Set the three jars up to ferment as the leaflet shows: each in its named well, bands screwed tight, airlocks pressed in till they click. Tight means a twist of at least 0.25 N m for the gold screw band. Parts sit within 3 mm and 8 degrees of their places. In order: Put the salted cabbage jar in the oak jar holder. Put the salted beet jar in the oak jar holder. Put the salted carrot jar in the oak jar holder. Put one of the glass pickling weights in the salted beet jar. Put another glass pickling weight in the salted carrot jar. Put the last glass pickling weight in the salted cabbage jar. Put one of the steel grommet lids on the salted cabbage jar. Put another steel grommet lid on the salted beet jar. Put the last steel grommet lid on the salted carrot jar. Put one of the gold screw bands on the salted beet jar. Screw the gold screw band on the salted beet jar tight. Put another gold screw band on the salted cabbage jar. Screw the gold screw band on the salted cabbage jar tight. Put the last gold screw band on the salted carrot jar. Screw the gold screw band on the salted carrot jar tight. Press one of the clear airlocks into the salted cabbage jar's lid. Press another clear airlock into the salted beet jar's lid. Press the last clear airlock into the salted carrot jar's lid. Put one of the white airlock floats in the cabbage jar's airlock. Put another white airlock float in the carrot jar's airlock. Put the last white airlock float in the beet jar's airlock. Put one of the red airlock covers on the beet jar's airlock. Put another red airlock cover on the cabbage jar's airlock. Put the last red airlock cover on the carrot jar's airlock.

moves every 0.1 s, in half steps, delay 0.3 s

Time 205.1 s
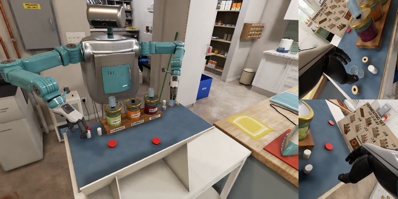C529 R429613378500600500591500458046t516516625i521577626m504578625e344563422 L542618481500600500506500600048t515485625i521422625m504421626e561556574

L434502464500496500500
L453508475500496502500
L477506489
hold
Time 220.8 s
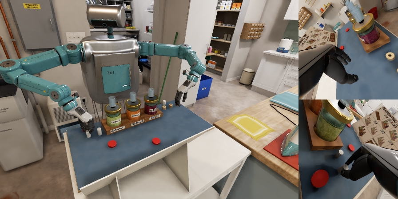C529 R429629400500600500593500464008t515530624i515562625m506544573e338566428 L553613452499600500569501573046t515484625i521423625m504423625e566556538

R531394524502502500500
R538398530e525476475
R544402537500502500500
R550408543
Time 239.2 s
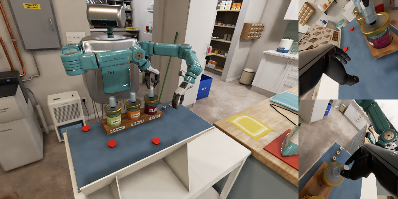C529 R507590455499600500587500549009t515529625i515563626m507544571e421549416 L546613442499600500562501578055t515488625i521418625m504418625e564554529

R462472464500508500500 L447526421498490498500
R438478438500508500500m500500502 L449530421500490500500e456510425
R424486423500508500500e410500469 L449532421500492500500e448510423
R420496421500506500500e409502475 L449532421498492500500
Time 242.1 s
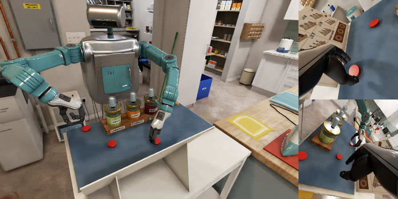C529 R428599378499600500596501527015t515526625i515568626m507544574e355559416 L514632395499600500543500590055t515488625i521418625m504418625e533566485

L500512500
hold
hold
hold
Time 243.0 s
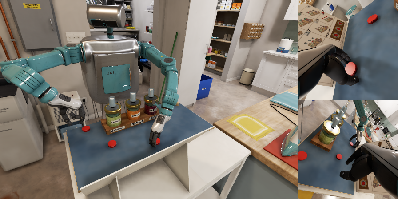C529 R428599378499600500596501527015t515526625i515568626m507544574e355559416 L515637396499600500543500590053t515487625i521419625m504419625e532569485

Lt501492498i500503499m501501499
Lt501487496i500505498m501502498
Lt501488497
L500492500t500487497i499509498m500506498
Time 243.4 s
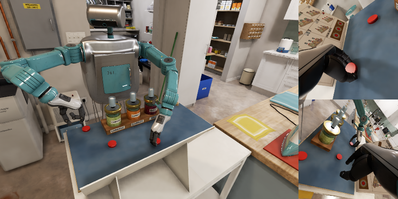C529 R428599378499600500596501527015t515526625i515568626m507544574e355559416 L515637396499600500543500590036t515480625i521429626m504429626e532569485

L500476502t500488498
L499452512t500493499i499506499m500505499
L496430530t501492499
L493418548500498500500t501491498
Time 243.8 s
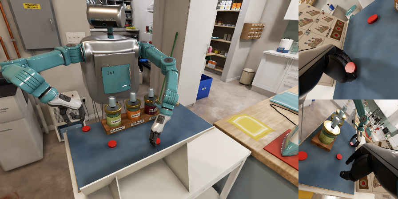C529 R429599378499600500596501527015t515526625i515568626m507544574e355559416 L515636396499600500543500590034t515477624i521429625m504428625e533567485

L491416560t501489498i500506499e553416549
L490420566t501487498i500507499m500505499
L490424570
L490428574
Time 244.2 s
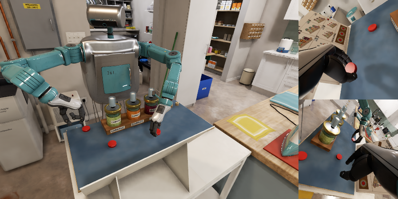C529 R429599378499600500596500527015t515526625i515568626m507544574e355559416 L514623401500600500542501591034t515478624i521429625m504428625e541557490

L489432578e528438562
L487434577e524446562
L487434577e522450567
L487440581e520460569
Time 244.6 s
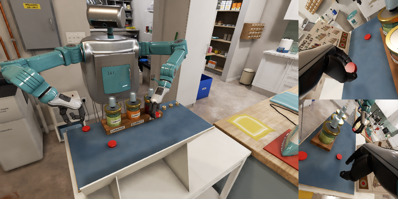C529 R429599378499600500596500527015t515526625i515568626m507544574e355559416 L512605418500600499542501591034t515478624i522429625m504428625e552539506

L487442583
L487448587
L487458591502498500500
L487480579
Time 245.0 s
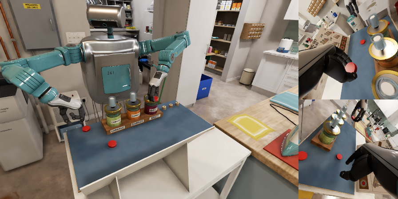C529 R428599378499600500596501527015t515526625i515568626m507544574e355559416 L510594433500600499542501591034t516478624i522429625m504428625e556531516

L491506554
L496518528e505502518
hold
hold
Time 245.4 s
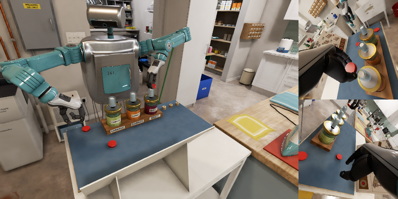C529 R429599378499600500596500527015t515526625i515568626m507544574e355559416 L507585451500600499541501591034t516478624i522429625m504428625e559528532

hold
L500500500
L500502500
L498506502
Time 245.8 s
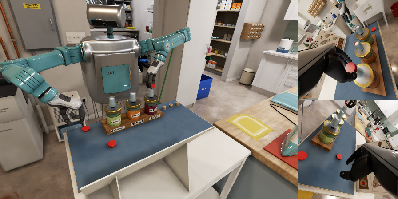C529 R428599378499600500596501527015t515526625i515568626m507544574e355559416 L507588455500600500541500591034t516478624i522429625m504428625e560528534

L498512502
L498518500
L498520500
L500518500
L500514500
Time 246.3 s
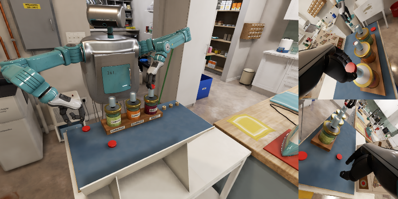C529 R428599378499600500596501527015t515526625i515568626m507544574e355559416 L507589455500600500541500591034t516478624i522429625m504428625e560529534

L500508500
hold
hold
R497508516500502500500t500498500i500502500 Lt500491498i499506499m501504499
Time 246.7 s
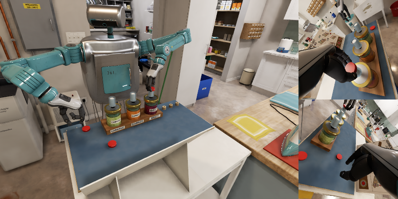C529 R429599378499600500596501527015t515526625i515568626m507544574e355559416 L506593455500600500541500591034t516478624i522429625m504428625e561530533

R492518534t500492500i500507500 L500498500t500497500i500502500m500501500
R485536553500504500500t500487500i500513500 Lt500501500i500499500m500499500
R482552567t500488500i500512500 L500494500t500501500i500499500m500499500
R482560571500502498500 L500486500t500501500i500498500m500498500
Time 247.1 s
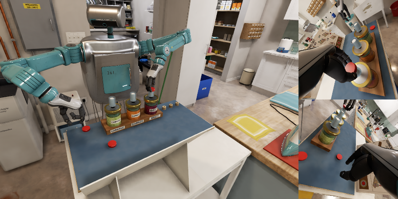C529 R428600379499600500596501526015t515525625i515568626m507544574e354559416 L507593455499600500541500591034t515478624i521429625m504428625e561530533

R482562571502502498500 L502474500t500502500i500498500m500497500
R480564569502502500500 L516460499500506500500t500506500i500494500m500494500
R482566569500502500500 L536456498500514500500t500507500i500493500m500494500
R484566567500502500500 L564484498500518500500
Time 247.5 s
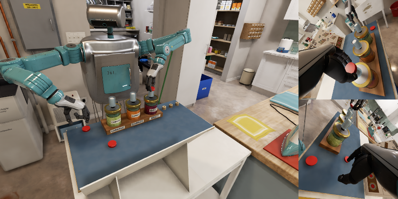C529 R425610392500600500597500524035t515513625i515581626m507544574e344562422 L506591455499600500541500591038t515480625i522427625m504427626e560530533

R484564563500502500500 L588522497500518500500e516540529
R487554549502504500500 L598546496500516500500e515542525
R492538532 L596556498500514500500
R495520516 L590564497500512498500
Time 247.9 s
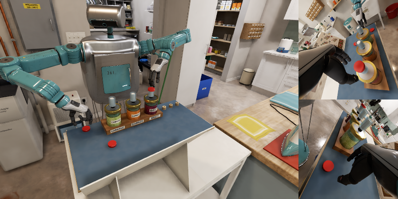C529 R421625408500600500597500522036t515511625i515582626m507544574e335563430 L516585454499600500550501587051t515486625i522420625m504420626e563534539

L588566495500512498500
L586570497500514498500
L580570497498516500500
L560560498498516500500
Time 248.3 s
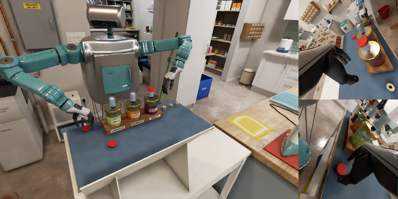C529 R420632414500600501598500521036t515511625i515582626m507544574e333564431 L534596453499600500557501582052t515487625i522420625m504420626e565541541

L540542498500514498500
L518522499500508498500
hold
L500500500
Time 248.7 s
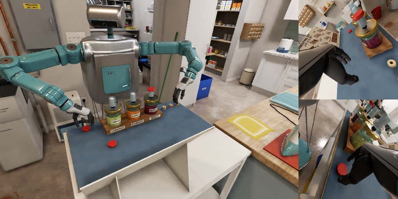C529 R420632414499600501598500521036t515511625i515582626m507544574e333564432 L550610453498600500566501575052t515487625i522420625m504420626e566550539

hold
hold
R502512498
R502524498
R502526498
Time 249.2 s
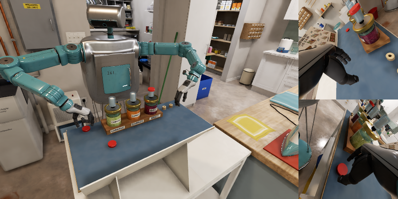C529 R420632414500600501598500521036t515511625i515582626m507544574e333564432 L553613452499600500569501573052t515487625i522420625m504420626e566552537

R500520498
hold
hold
R500500500
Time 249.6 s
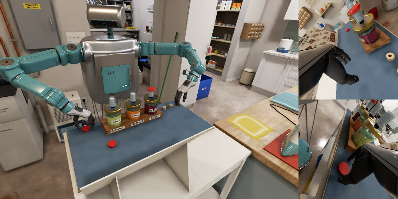C529 R420636414499600501598500521036t515511625i515582626m507544574e334565431 L553613452499600500569501573052t515487625i522420625m504420626e566552537

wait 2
Rt500506500i500495500
Rt500512500i500489500
Rt500512500i500488500
Rt500511500i500488500
Rt500502499i500496499
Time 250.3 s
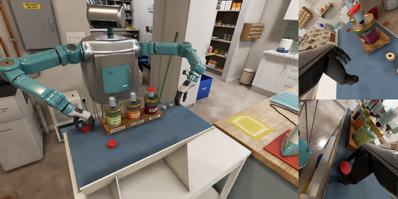C529 R420637414500600501598500521032t515514625i515580626m507544574e335565431 L553613452499600500569501573052t515487625i522420625m504420626e566552537

Rt501506498i501492498m500500498
Rt501512497i502488497m500500497
Rm500500497
R500492500t501514497i501487497m500500497
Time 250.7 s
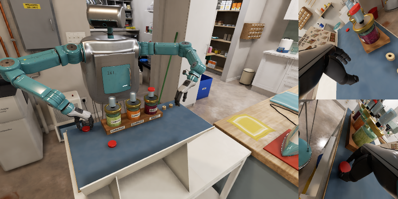C529 R420637414500600501598500521022t515521625i515573626m507544574e335565431 L553613452499600500569501573052t515487625i522420625m504420626e566552537

R500476500m500500497
R502450500m500500497
R506422500m500500497
R510404503500502500500
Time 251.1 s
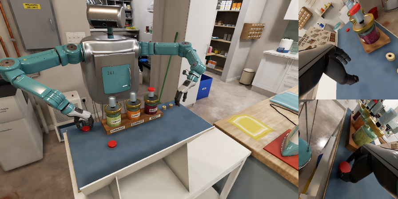C529 R420637414500600501598500521021t515521624i516572625m507544570e335565431 L553613452499600500569501573052t515487625i522420625m504420626e566552537

R514400505m500500497
R522402505e507480490
R530404508e517480481
R539408510m500501498
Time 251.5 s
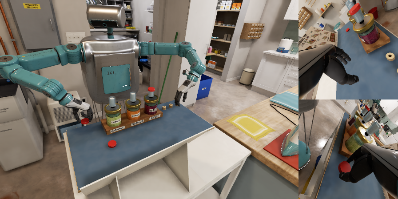C529 R421622414500600500598500520021t515521624i515572625m507544567e333562432 L553613452499600500569501573052t515487625i522420625m504420626e566552537

R551414513500502500500
R563424516
R575438518
R585456521
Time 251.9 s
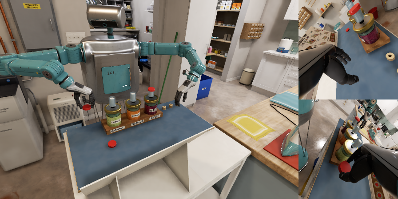C529 R427601416500600500598500520021t515521624i515572625m507544564e336558428 L553613452499600500569501573052t515487625i522420625m504420626e566552537

R593474525500502498500
R583492523e574490466
R561508518500502500500
R535512510
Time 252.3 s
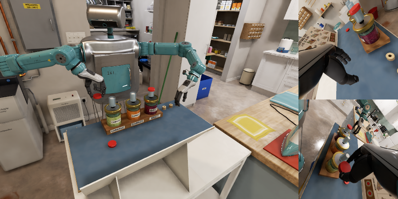C529 R445587420499600500598501519021t515521624i515572625m507545563e355555415 L553613452499600500569501573052t515487625i522420625m504420626e566552537

Rt500513498i502486497
R502502500
R500500500500500498500 L500500500
hold
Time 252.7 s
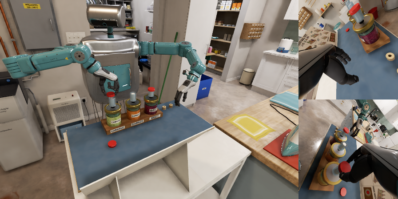C529 R456588423499600500598501518021t515521624i515572625m507545563e363554412 L553613453499600500569501573052t515487625i522420625m504420626e566552537

R500502500
R500506500
R502512500
R502516500
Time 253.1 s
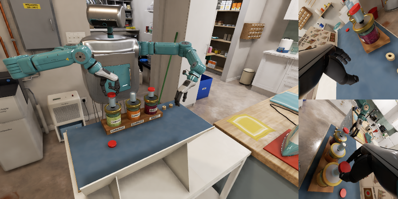C529 R456588423500600500598500518022t515521624i515571625m507545563e363555412 L553613452499600500569501573052t515487625i522420625m504420626e566552537

R502518500
R500516500
R500512500
R500506500
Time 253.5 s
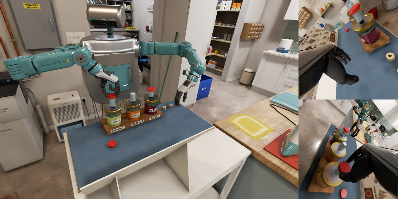C529 R457590423500600500598500518022t515521624i515571625m507545563e363556412 L553613452499600500569501573052t515487625i522420625m504420626e566552537

R500502500
hold
hold
Rt500507499i501493499
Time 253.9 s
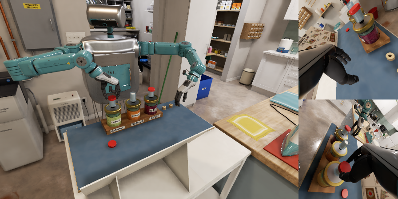C529 R457593423500600500598500518022t515521624i515571625m507545563e363557412 L553613452499600500569501573052t515487625i522420625m504420626e566552537

R500498500t500499500i500499500
R500496500i500501500
R500494500t500499500i500502500
R500486500t500499500i500502500
R500478496t500497500i500503500
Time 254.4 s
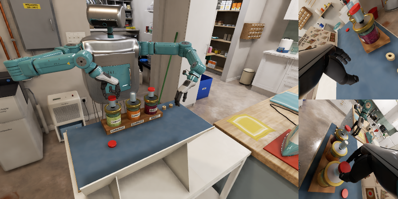C529 R457593423500600500598500518024t515520625i515572626m507545563e363557412 L553613452499600500569501573052t515487625i522420625m504420626e566552537

R503480476500502500500t500492500i500508500m500499504
R505492452500504500500m500498507
R508528436m500498507
R508564428500502500500m499500506
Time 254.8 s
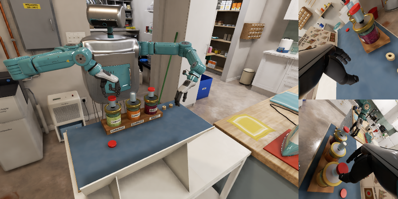C529 R457589421500600500599500517029t515516625i515577626m507544564e364555412 L553613452499600500569501573052t515487625i522420625m504420626e566552537

R508586430m499501504e508532498
R508592432m500501503e510534499
R508594436498502500500e514536499
R508594438m500500501e520538499
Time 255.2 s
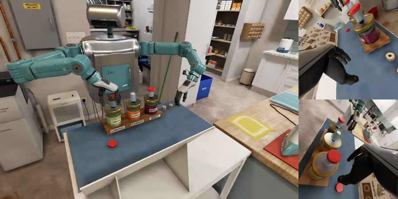C529 R459600407500600501599500515036t515511625i515582626m506543572e365560412 L553613452499600500569501573052t515487625i522420625m504420626e566552537

R507596442498502500500e526540500
R505596448e526540502
R504578462498504500500
R503556478
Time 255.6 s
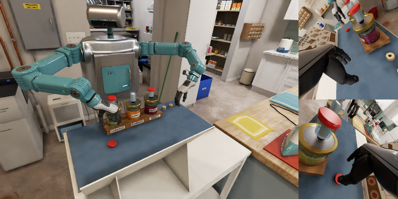C529 R460617395500600501599500515036t515511625i515582626m506544574e368566411 L553613452499600500569501573052t515487625i522420625m504420626e566552537

R500530492
hold
R500500500500500500500
hold
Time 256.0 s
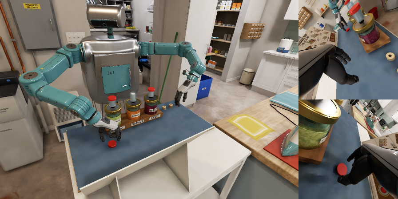C529 R461632388500600500599500513036t515511625i515582626m506544574e373573412 L553613452499600500569501573052t515487625i522420625m504420626e566552537

hold
R502510498
R504520498
R502522500
R502516500
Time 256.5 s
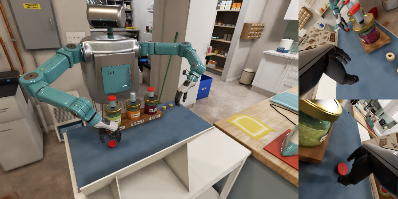C529 R461633388500600500599500513036t515511625i515582626m506544574e373574412 L553613452499600500569501573052t515487625i522420625m504420626e566552537

R500510500
hold
hold
hold
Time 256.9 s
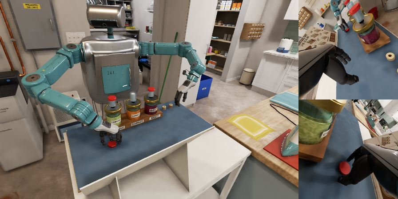C529 R461637388500600500599500513036t515511625i515582626m506544574e375576412 L553613452499600500569501573052t515487625i522420625m504420626e566552537

Rt501505500i500495500
Rt501511500i500489500
Rt500511500i500488500
Rt500511500i500489500
Rt500502500i500498500
Rt500503499i500494499
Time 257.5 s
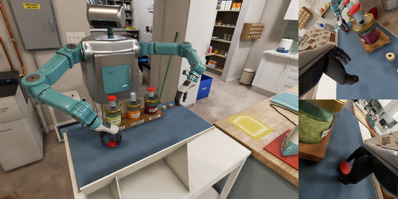C529 R461637388500600500599500513030t515515625i515577626m506544574e375576412 L553613452499600500569501573052t515487625i522420625m504420626e566552537

Rt501508498i502489497m500500497
Rt501512497i502486496
R500490500t501513497m500500497
R502472502t501515497i501487497m500500497
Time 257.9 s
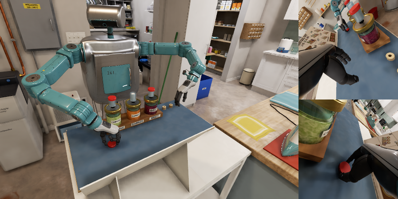C529 R461637388500600500599500513022t515520625i515571626m506543573e375576412 L553613452499600500569501573052t515487625i522420625m504420626e566552537

R505446510m500500497
R510418527m500500497
R516402541e492454492
R521404553m500500497e498452492
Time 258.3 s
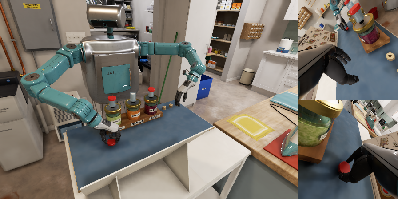C529 R462631389500600500599500513022t515520624i516570625m506544569e374574412 L553613452499600500569501573052t515487625i522420625m504420626e566552537

R526410564
R528414570502498500500
R530420574m500501498
R531424578
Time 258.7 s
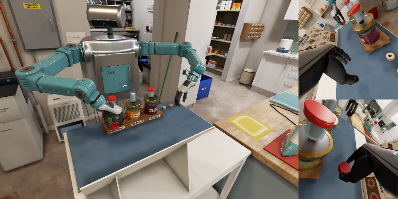C529 R465613397500600500599500513022t515520624i515570625m506544566e373567411 L553613452499600500569501573052t515487625i522420625m504420626e566552537

R533430584
R535434586e540460494
R537442590500498500500e548458497 Le500494498
R536454596
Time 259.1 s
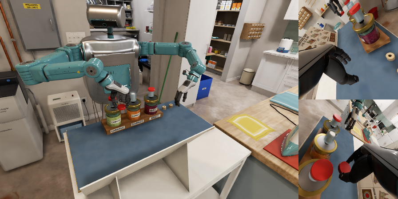C529 R472596414500600500599500513022t515520624i515570625m506545564e377559409 L553613452499600500569501573052t515487625i522420625m504420626e566552537

R531478582
R521508555
R512520529
hold
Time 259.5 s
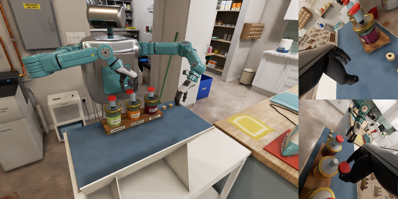C529 R480585433500600500599500514022t515520624i515570625m506545564e387551408 L553613452499600500569501573052t515487625i522420625m504420626e566551537

R500504502
hold
hold
R502506498
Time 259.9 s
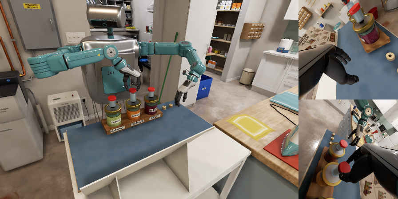C529 R482588438500600500599500514022t515520624i515570625m506545564e392551408 L553613452499600500569501573052t515487625i522420625m504420626e566551537

R504512498
R504516498
R502518500
R500516500
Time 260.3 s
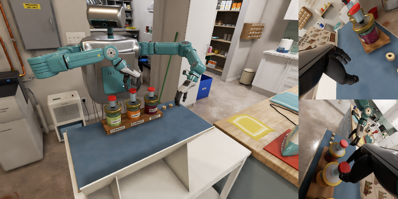C529 R482589438500600500599500514022t515520624i515570625m506545564e392552408 L553613452499600500569501573052t515487625i522420625m504420626e566551537

R500512500
hold
hold
hold
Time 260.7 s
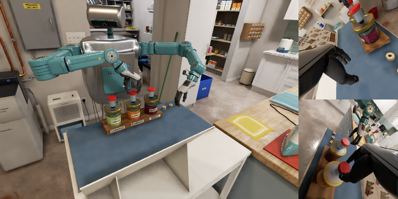C529 R482592438500600500599500514022t515520624i515570625m506545564e392554408 L553613452499600500569501573052t515487625i522420625m504420626e566551537

Rt501507499i501493499
R500498500t499500500i500499500
Rt500499500i500501500
R500496500t500498500i500501500
R500488500t500498500i500502500
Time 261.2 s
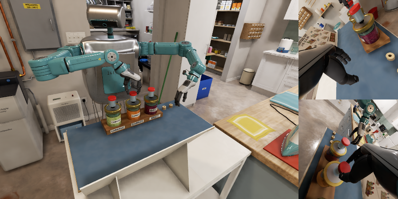C529 R482593438500600500599500514023t515520624i515571625m506545564e392554408 L553613452499600500569501573052t515487625i522420625m504420626e566551537

R496476498500498500500t500497500i500503500
R483464487500496500500t500492500i500509500m500499504
R465456474500496500500t500488500i500514500m500499507
R444460461500496500500t500484500i500517500m500499507
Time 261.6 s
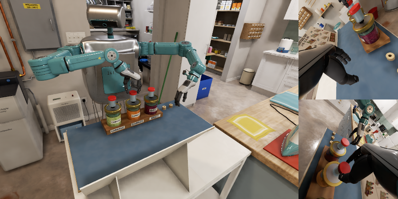C529 R482590438500600500599500515027t515517624i515573625m506545564e392553408 L553613452499600500569501573052t515487625i522420625m504420626e566551537

R429468450500494500500t500483500i500518500m500500506e420494503
R421478443t500482499i500518499e415496509
R421482441500496500500i500513498
R421484443500496500500m500500501
